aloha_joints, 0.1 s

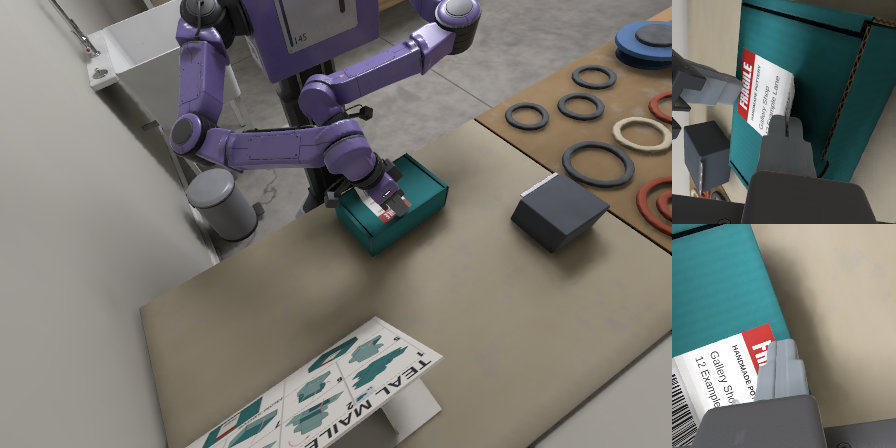R joints 62 32 117 87 -81 -87 -18, 592 -68 93, 21 41 -89, 98 -4 21, 0. L joints 76 1 83 98 -111 -122 57, 491 -87 98, 76 11 -64, -63 -9 -77, 0. Torso joints 777. Base. Camera 927 -290 653, -55 13 -83, 44 88 -15
[1.329, 0.024, 1.446, 1.707, -1.937, -2.137, 0.988, 0.00, 1.088, 0.563, 2.047, 1.525, -1.417, -1.525, -0.307, 0.00, 0.777, 0.000, 0.000, 0.000]

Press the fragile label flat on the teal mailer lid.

[1.332, 0.020, 1.457, 1.708, -1.909, -2.159, 1.001, 0.20, 1.083, 0.560, 2.043, 1.516, -1.421, -1.522, -0.314, 0.00, 0.776, 0.000, 0.000, 0.000]
